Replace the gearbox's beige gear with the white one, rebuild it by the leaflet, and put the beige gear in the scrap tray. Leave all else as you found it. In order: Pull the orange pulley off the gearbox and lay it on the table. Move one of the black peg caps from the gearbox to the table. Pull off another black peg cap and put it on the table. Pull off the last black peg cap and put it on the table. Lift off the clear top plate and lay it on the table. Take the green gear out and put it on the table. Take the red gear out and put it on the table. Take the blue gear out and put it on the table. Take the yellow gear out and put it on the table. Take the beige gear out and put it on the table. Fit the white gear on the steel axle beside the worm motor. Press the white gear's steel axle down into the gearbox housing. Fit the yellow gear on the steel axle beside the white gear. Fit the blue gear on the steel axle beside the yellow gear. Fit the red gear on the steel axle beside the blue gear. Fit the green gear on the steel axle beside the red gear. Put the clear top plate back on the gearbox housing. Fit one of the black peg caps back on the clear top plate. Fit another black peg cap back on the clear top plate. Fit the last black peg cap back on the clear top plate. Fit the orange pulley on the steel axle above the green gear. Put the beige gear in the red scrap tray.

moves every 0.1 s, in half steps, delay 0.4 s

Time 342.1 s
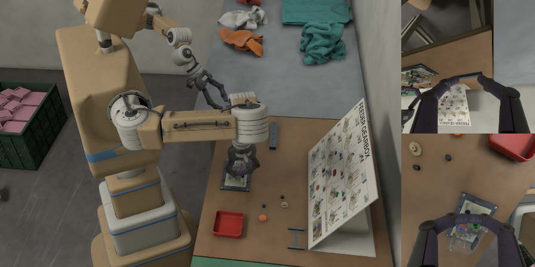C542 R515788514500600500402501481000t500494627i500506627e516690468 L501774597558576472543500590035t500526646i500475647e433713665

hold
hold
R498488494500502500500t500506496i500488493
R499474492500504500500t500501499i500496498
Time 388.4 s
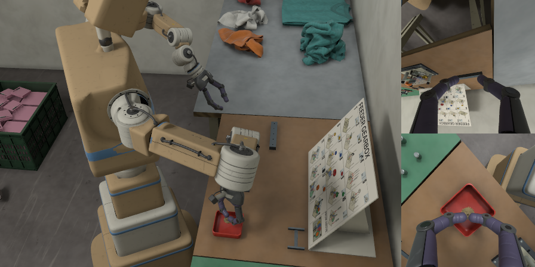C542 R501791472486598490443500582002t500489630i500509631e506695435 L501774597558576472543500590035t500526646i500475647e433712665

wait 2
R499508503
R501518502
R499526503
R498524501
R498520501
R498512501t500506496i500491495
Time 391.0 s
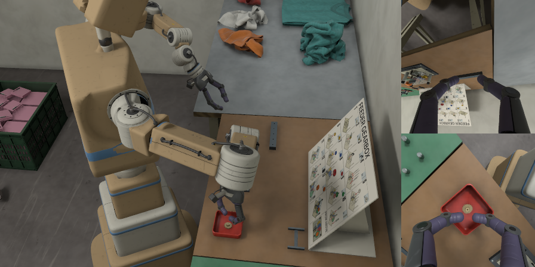C542 R500788472485598489439500579015t500484630i500515631e507693436 L501774597558576472543500590035t500526646i500475647e433712665

R464494499490476509500
R479510499496486506500
R489516499497490503500
R494512500
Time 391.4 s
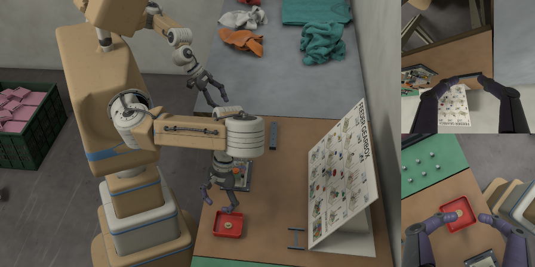C542 R492779473484596476420501560034t500474631i500525631e512681449 L501774597558576472543500590035t500526646i500475647e433712665

hold
hold
hold
hold
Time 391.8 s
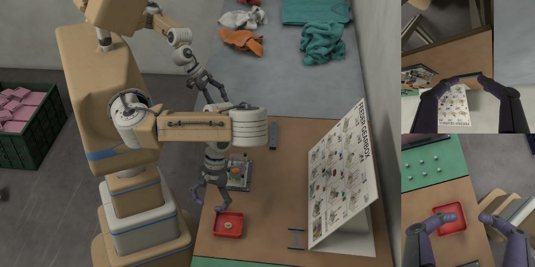C542 R486779472484593467411500545035t500473631i500525631e514683457 L501774597558576472543500590035t500526646i500475647e433712665

hold
hold
hold
hold
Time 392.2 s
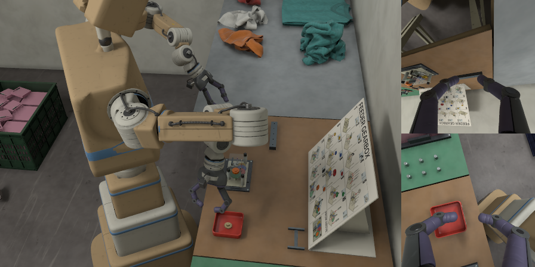C542 R486779473484593466410500544035t500473631i500525631e515684458 L501774597558576472543500590035t500526646i500475647e433712665

hold
hold
hold
hold
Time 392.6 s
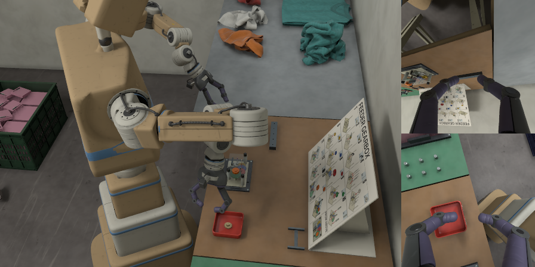C542 R486779473484593466410500544035t500473631i500525631e515684458 L501774597558576472543500590035t500526646i500475647e433712665

done
